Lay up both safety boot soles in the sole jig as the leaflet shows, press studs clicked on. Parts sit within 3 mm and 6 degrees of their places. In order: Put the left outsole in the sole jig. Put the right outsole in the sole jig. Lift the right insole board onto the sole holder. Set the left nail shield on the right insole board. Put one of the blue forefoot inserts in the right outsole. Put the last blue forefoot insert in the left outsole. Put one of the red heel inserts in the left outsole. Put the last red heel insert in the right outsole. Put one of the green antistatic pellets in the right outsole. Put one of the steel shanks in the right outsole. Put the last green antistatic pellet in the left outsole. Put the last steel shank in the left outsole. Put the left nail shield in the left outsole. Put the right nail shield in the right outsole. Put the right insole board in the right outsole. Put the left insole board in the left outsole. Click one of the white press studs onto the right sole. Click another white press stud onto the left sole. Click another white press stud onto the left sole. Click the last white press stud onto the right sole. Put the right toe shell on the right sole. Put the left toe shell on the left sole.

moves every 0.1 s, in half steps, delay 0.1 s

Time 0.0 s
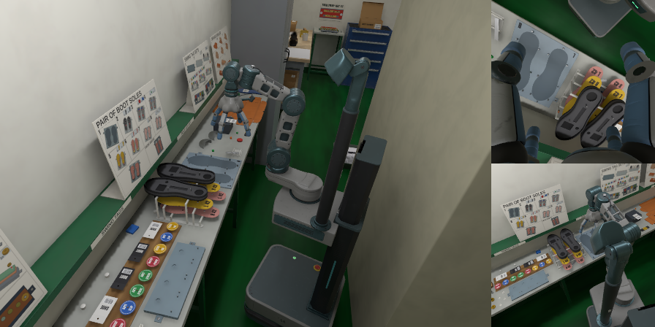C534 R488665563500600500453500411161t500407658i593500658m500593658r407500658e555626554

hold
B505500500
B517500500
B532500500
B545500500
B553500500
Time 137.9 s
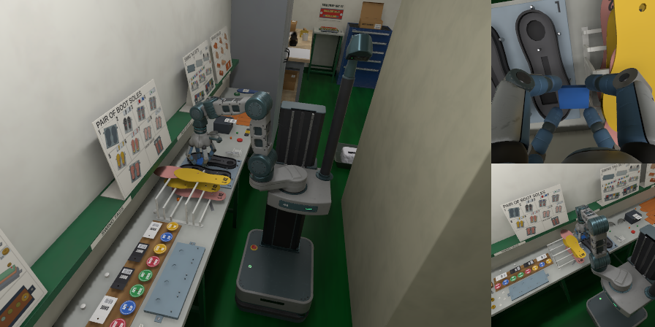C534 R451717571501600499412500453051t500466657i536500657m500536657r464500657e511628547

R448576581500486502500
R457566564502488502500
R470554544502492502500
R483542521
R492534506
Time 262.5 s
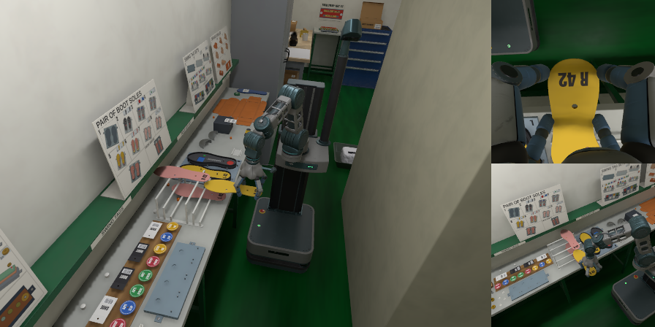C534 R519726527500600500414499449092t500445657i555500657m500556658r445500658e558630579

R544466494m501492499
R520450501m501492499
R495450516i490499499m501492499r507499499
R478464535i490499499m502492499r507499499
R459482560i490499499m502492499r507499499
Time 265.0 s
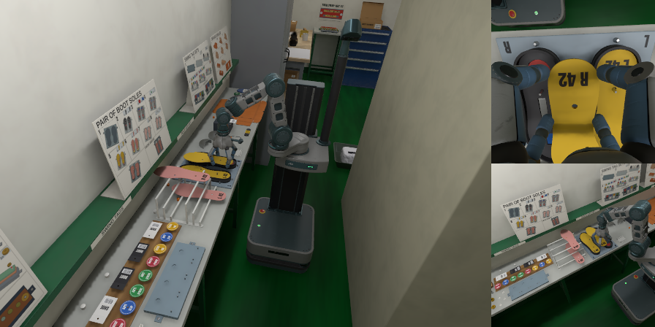C534 R479732596500600500414500448092t500445657i555500657m500556658r445500658e538628606

R502498508500500498500i490499499m502492499r506499499
R505498524500500496500i490499499m502492499r506499499
R508498544498500492500i490499499m502492499r506499500
R513498559497500488500i490499499m502492499r506499500
R513502559497500488500i490499499m502492499r506499500
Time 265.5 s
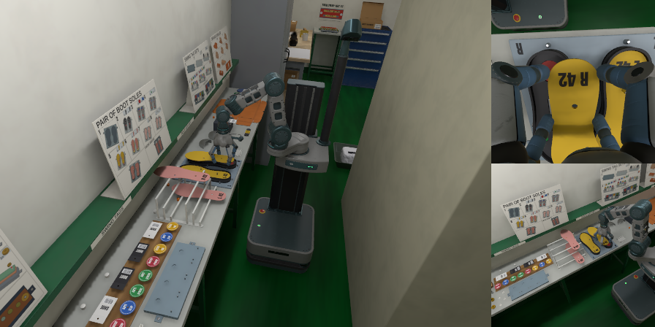C534 R481732604506600498415504448092t500445657i555500657m500556658r445500658e537628610

R508508548500500492500i490499499m502492499r506499499
R505514528500500494500i490499499m502492499r506499499
R503518512i490499499m502492499r506499499
R502518504i490499499m502492499r506499500
Ri490499499m502492499r506499500
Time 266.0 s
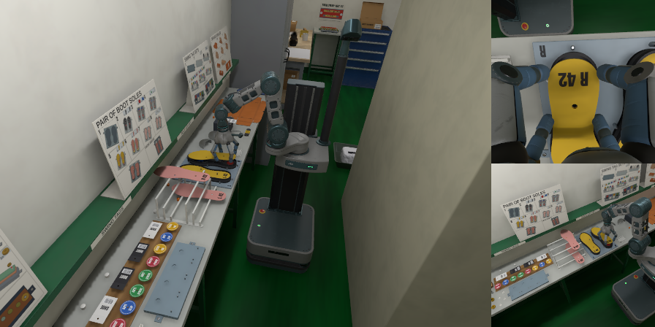C534 R482736611511599498415508448092t500445657i555500657m500556658r445500658e534628613

Ri490499499m502492499r506499500
Ri490499499m503492499r506499499
Ri490499499m503492499r506499499
Ri490499499m503492499r506499499
R498502500i490499499m503492499r506499500
R498504500i490499499m503492499r506499500
R498504500i490499499m503493499r506499500
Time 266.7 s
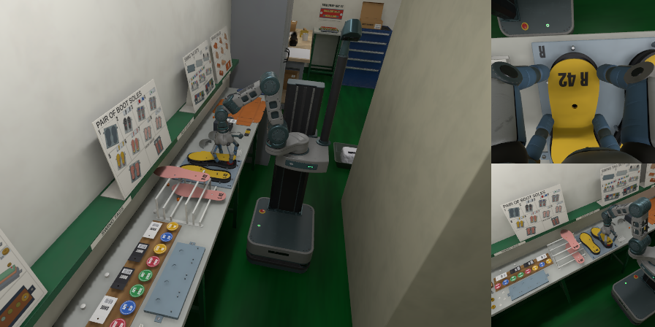C534 R482736611510599498415508448092t500445657i555500657m500556658r444500658e533628613

R500504500i490499499m503493499r506499499
R500504500i490499499m503492499r506499499
R500504500i490499498m503492499r506499499
R498504500500500502500i490499498m503492499r505499499
Ri490499499m503492499r505499499
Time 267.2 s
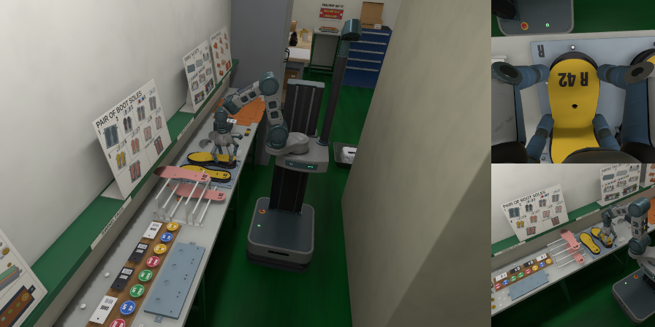C534 R482737611510599498415507448092t500445657i555500657m500556658r444500658e532629613

R500500500i490499499m503493499r506499499
Ri490499499m503493499r506499499
Ri490499499m503493499r505499500
Rt500503500i495499500m501496500r503499500
Rt500499500i500500501m500500501r499500500
Rt500498500i502500500m500502500r498500500
Rt500496500i504500500m500504500r496500500
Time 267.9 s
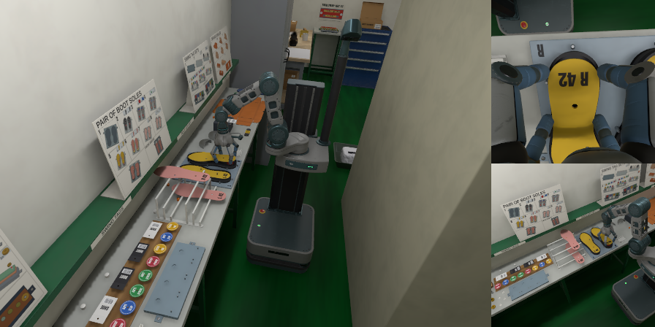C534 R482738611510600498415507448095t500443657i557500658m500557658r443500657e533628613

Rt500494500i506500499m500506499r494500500
Rt500494500i506500500r494500500
Rt500497500i503500500m500503500r497500500
hold
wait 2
R500478498t500496500i504500500m500504500r496500500
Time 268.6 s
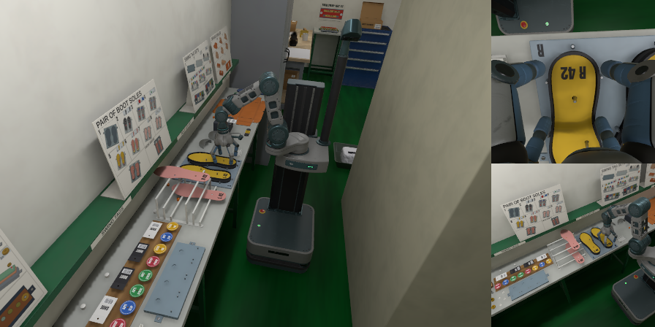C534 R482738611510600498415507448107t500437658i563500657m500563658r438500657e533628613

R498454492
R491432476m500503500
R484424457
R472416431500500502500
R467414412500500504500
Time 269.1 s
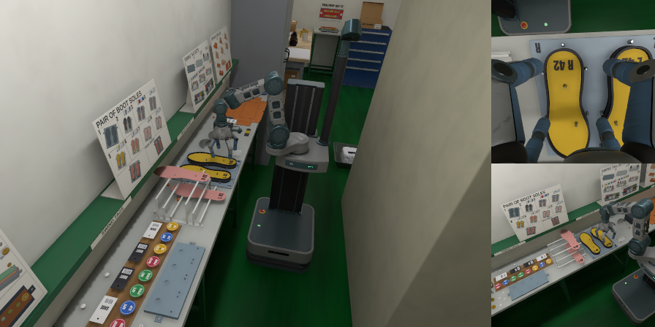C534 R478721603509600498415506448114t500433658i566500657m500566658r434500658e539627610

R461428396502500504500
R456450384502500504500
R452476374500500504500
R449494370500500504500
R449508370500498506500
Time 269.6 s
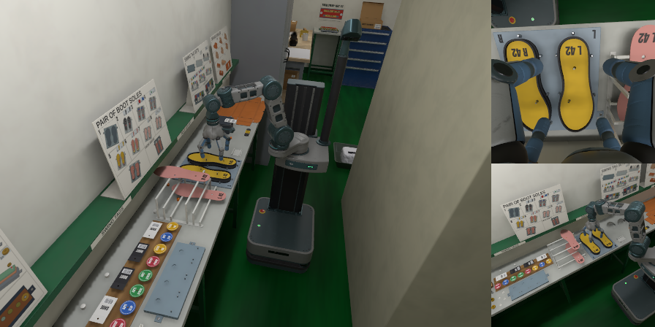C534 R467709574505600500414505449114t500433658i566500657m500566658r434500658e530632599

R451514370498498506500
R454520378498500506500
R458524392498500506500
R470522419
R481514447498500504500
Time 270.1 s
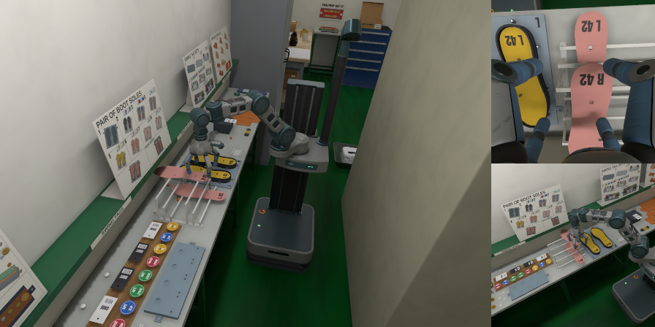C534 R456713545502600501415502448114t500433658i566500657m500566658r434500658e516645583

R489506477
R495504490
hold
R500500500
hold
R496506502
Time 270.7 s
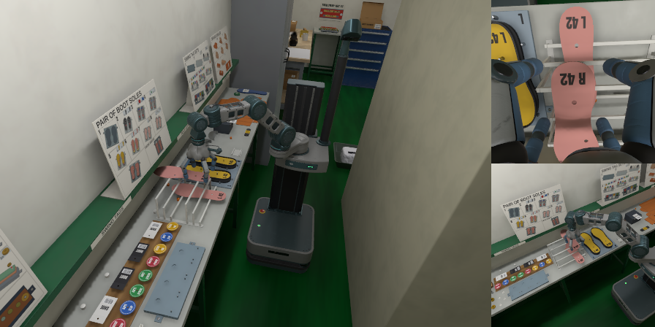C534 R454714542500600500414500448114t500433658i566500657m500566658r434500658e515647581

R488516505500498500500
R484524505
R486526503
R494520500
R498510500
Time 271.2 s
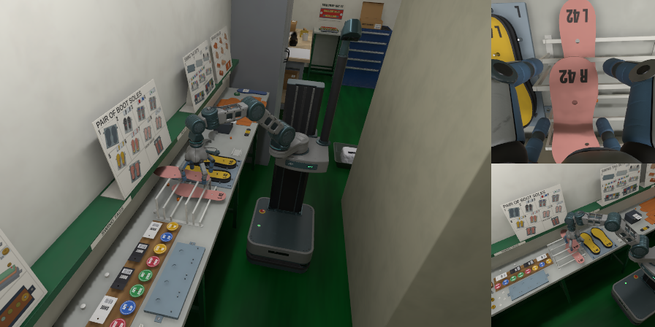C534 R452719543501600500415501447114t500433658i566500657m500566658r434500658e512649581

hold
hold
hold
Rt500512500i488500500m500489500r512500500
hold
Rt500512500i488500500m500489500r512500500
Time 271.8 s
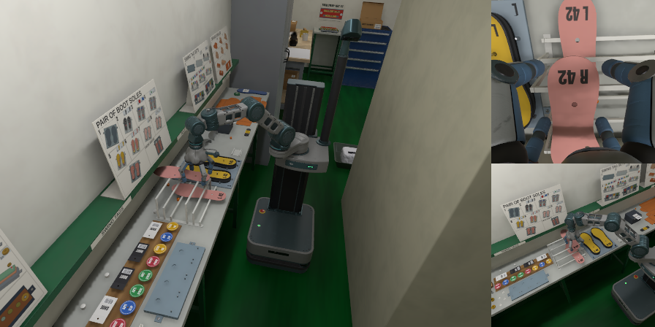C534 R452720543500600500415500447098t500442658i559500657m500559658r442500658e512649581

Rt500511500m500488500r511500500
Rt500502500i496500500m500497500r503500500
Rt500504499i490500499m500492499r507500499
Rt500505499i488500499m500491499r508500499
Ri489500499
hold
Ri490500499
hold
R500496500
R500484502
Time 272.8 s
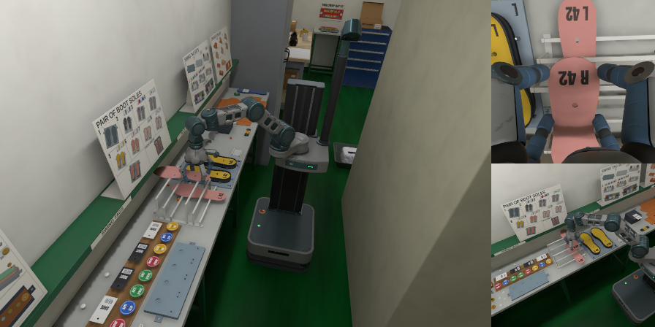C534 R452720543500600500415500447092t500445658i557500658m500556658r445500658e512649581

R502472506
R511472519
R520480537
R533490564
R542494586
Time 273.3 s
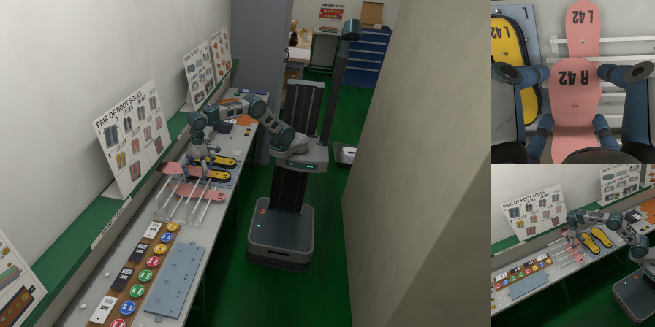C534 R454715548500600500415500447092t500445658i557500658m500556658r445500658e518642586

R549496598
R551498602
R549506602
R549514600502502498500
R547530596m501492499
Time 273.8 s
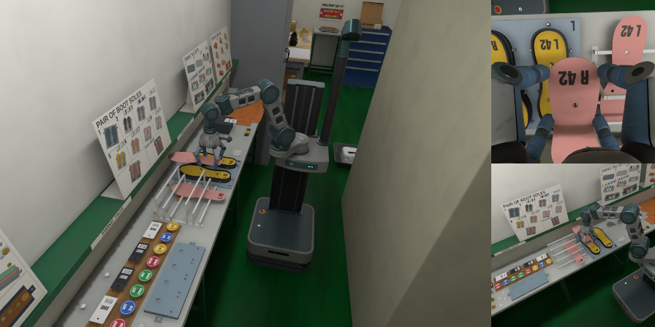C534 R467715574500600499415499447092t500445658i557500658m500556658r445500658e534630599

R545544588m501492499
R538560578m501492499
R531566566m501492499
R522554547m501492499
R516536529m502492499
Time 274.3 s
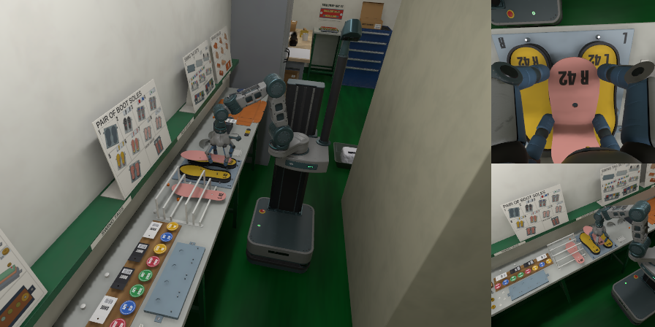C534 R477729594501600499415500448092t500445658i557500658m500556658r445500658e538628606

R507516514m502492499
R502506504m502492499
Rm502492499
Rm502492499
Rm502492499
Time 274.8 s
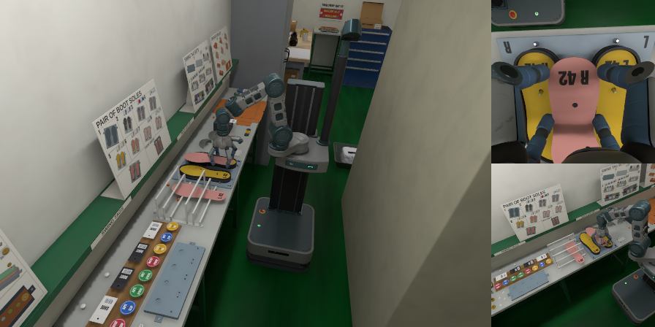C534 R479732596501600500415501448092t500445658i557500658m500556658r445500658e538628606

R502498508m502492499
R505498526500500496500m502492499
R508498546500502492500m502492499
R509498560497502490500m502492499
R509502560497500490500m502492499
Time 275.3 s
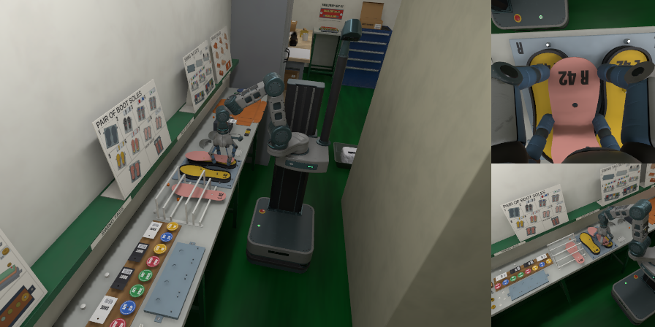C534 R480732604505600499414504449092t500445658i557500658m500556658r445500658e537628609

R509506550500500492500m502492499
R506514530500500494500m502492499
R503520512m502492499
R500518504m502492499
Rm502492499
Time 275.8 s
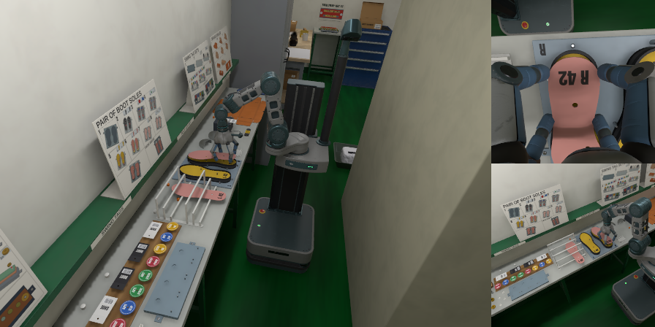C534 R482735611510599498415507448092t500445658i557500658m500556658r445500658e534628613

Rm502492499
Rm502492499r507499499
Ri490499499m502492499r507499499
Ri490499499m502492499r507499499
R500502500i490499499m502492499r507499499
R500504500i490499499m502492499r507499499
R502506500i490499499m502492499r507499499
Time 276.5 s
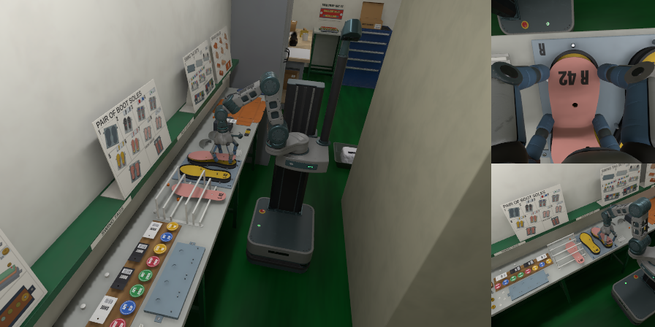C534 R481736611510600498415507448092t500445658i557500658m500556658r445500658e533628613

R502506500i490499499m502492499r507499499
R500506500i490499499m502492499r507499499
R500506500i490499499m502492499r507499499
Ri490499499m502492499r507499499
R500500500i490499499m502492499r507499499
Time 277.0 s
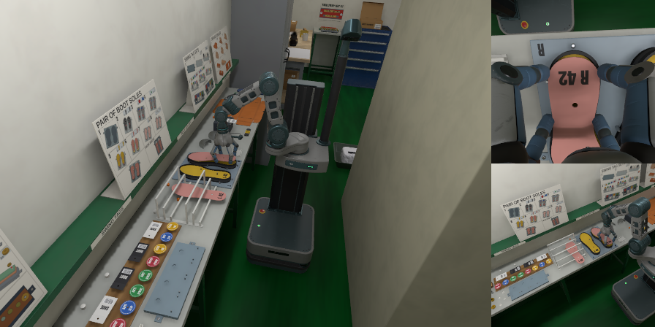C534 R482738611510600498415507448092t500445658i557500658m500556658r445500657e532629613

Ri490499499m502492499r507499499
Ri490499499m502492499r507499499
Ri490499499m503492499r507499499
Rt500503500i495500500m501496500r503500500
Rt500500501i499500500m500500501r500500501
Rt500498500i502500500m500502500r498500500
Rt500496500i504500500m500504500r496500500
Rt500493499i506500499m500506499r493500499
Ri506500500
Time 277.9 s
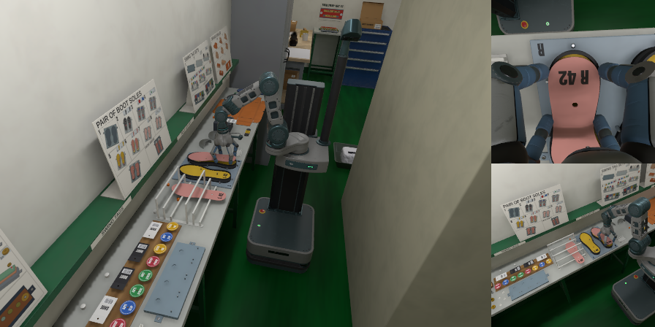C534 R482737611510600498415507448099t500442658i559500658m500559658r442500658e533628613

Rt500497500i502500500m500503500r496500500
Rr499500500
hold
hold
R500484498t500492500i508500500m500507500r492500500
R502466494
